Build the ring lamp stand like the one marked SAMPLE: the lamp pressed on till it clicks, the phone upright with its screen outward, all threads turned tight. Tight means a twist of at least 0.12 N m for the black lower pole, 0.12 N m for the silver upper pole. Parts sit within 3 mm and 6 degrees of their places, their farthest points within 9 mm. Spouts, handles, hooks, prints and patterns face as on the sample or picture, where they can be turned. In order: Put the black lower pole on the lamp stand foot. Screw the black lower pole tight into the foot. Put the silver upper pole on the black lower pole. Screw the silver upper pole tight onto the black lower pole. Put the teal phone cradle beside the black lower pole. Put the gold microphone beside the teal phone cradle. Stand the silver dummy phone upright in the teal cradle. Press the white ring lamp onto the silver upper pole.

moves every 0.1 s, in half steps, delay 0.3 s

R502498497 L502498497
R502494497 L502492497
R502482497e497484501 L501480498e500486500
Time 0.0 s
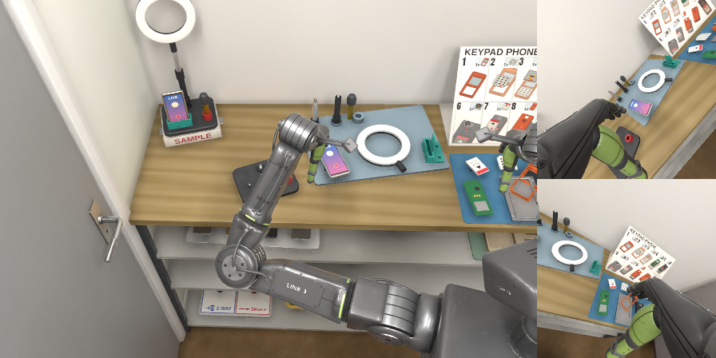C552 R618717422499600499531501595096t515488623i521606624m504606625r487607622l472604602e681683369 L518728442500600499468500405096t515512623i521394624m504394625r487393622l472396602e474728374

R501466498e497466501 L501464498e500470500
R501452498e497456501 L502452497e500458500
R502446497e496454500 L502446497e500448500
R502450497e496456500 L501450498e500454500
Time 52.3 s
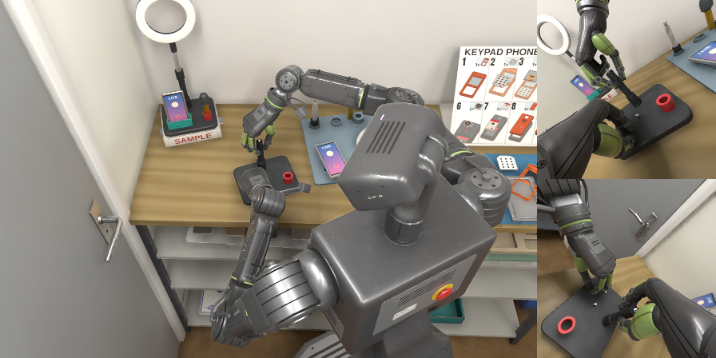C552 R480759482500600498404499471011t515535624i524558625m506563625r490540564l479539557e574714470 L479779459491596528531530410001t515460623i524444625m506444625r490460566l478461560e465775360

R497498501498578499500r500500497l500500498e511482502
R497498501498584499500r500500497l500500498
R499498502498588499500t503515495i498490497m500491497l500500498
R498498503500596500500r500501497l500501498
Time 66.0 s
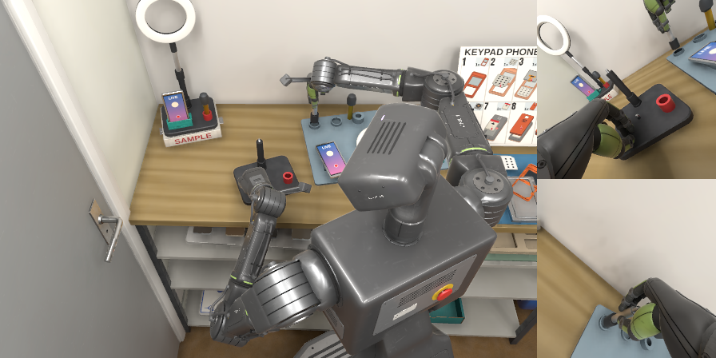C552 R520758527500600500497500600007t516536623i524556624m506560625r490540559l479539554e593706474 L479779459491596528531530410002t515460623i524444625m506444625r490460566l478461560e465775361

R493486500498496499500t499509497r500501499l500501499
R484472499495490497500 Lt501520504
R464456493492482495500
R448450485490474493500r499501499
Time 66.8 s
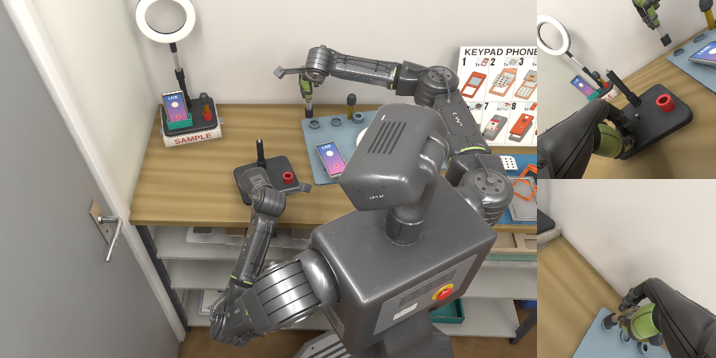C552 R512749524504600494481507598007t516536623i524556624m506560625r490542556l478541551e585700473 L479779459491596528531530410002t515460623i524444625m506444625r490460566l478461560e465775361

R455470473494462501500
R458472473496462502500
R461474472495462504500
R465476470495462504500
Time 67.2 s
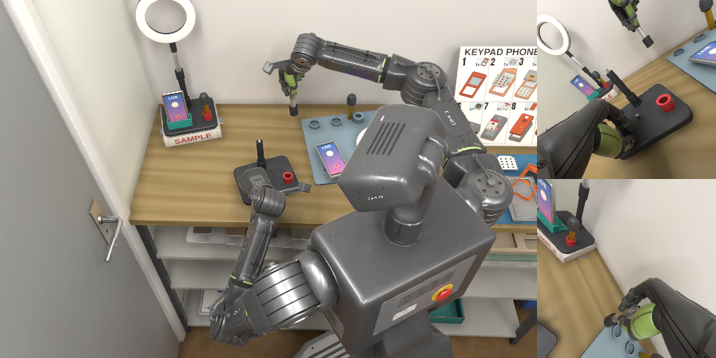C552 R500741518507599490454512588007t516536623i524556624m506560625r490542556l478541551e578698472 L479779459491596528531530410002t515460623i524444625m506444625r490460566l478461560e465776361

R470476469497464505500
R473476468498464506500
R476478470498462506500
R479480470498462503500t498510497i499497499m500492497r500501500
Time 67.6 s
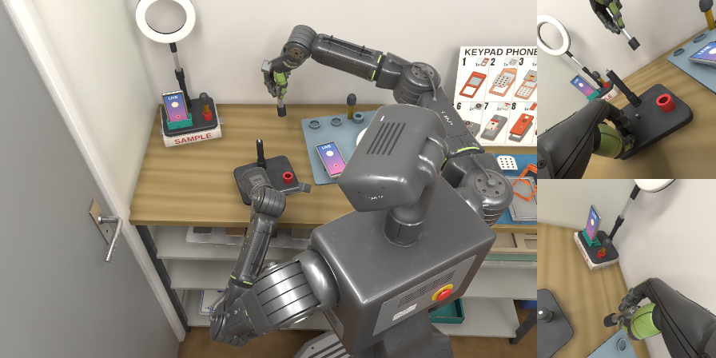C552 R492736511507599489431513571007t516536623i524556624m506560625r490542556l478541551e575697471 L479779459491596528531530410002t515460623i524444625m506444625r490460566l478461560e465776361

R480480468500462504500t499512496i499496499m500491496
R480482468500462504500t499510497i499497499m500492497e495498497
R483482470500462504500t499509497i499498499e492496497
R483482470498464506500e492498497
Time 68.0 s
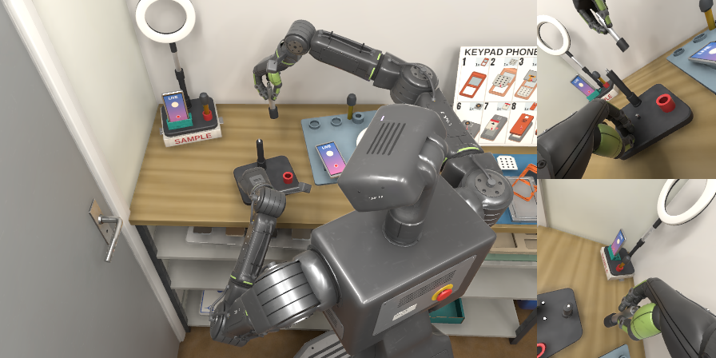C552 R487731505506599490413511549007t516536623i523556624m506560625r490542556l478541551e573698470 L479779459491596528531530410002t515460623i524444625m506444625r490460566l478461560e465776361

R487486468500464504500
R489486469501462506500
R491486470501462506500
R492486468501462506500
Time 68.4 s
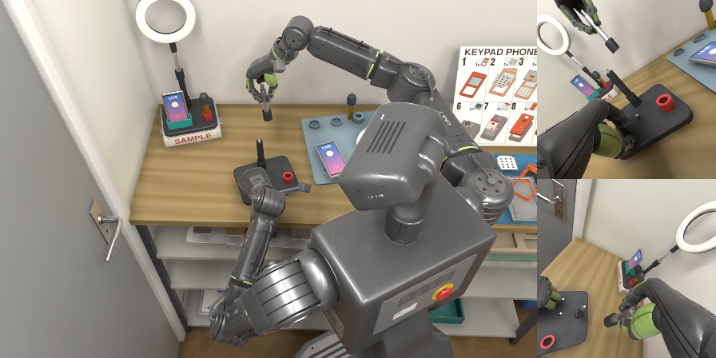C552 R483727498505600491403506523007t515536623i523556624m506560625r490543556l478541551e572697470 L479779459491596528531530410002t515460623i524444625m506444625r490460566l478461560e465775360

R492488468502462504500
R493490470502464504500
R496492469502464504500
R496494469502462504500
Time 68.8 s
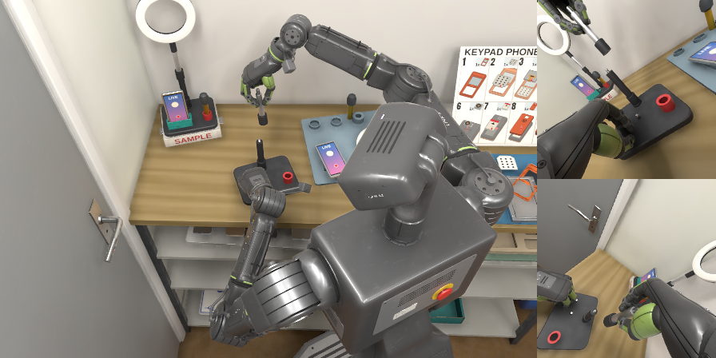C552 R482724491502600494400502495007t515536623i523556624m506560625r490543556l478541551e569698469 L479779459491596528531530410002t515460623i524444625m506444625r490460566l478461560e465775360

R496500473502464504500
R497506479502468504500
R499512487502476501500
R500514496502484501500
